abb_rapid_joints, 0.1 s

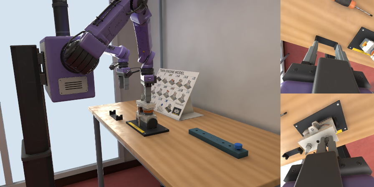R joints 140 4 36 111 -25 -50 86, 424 -52 164, 0 0 -100, -26 -96 0, 10. L joints 126 64 50 123 -54 -91 89, 422 258 181, 0 1 -100, 16 -99 -1, 50. Torso joints 797. Base. Camera -107 -1069 416, 43 88 -19, 90 -44 -4
T_ROB_R: MoveAbsJ [139.9,4.0,36.3,110.8,-25.0,-50.5,85.7], vmax, fine, tool0;
T_ROB_R: g_MoveTo 10.4;
T_ROB_L: MoveAbsJ [126.3,64.3,49.8,123.0,-54.0,-91.5,88.5], vmax, fine, tool0;
T_ROB_L: g_MoveTo 50.3;
Set_torso [797.2];
Set_base [0.0,0.0,0.0];

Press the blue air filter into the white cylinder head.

T_ROB_R: MoveAbsJ [144.8,-3.8,31.2,110.6,-11.8,-45.6,111.9], vmax, fine, tool0;
T_ROB_R: g_MoveTo 0.4;
T_ROB_L: MoveAbsJ [126.3,64.4,49.8,123.0,-53.9,-91.5,88.5], vmax, fine, tool0;
Set_base [-0.1,0.1,0.0];
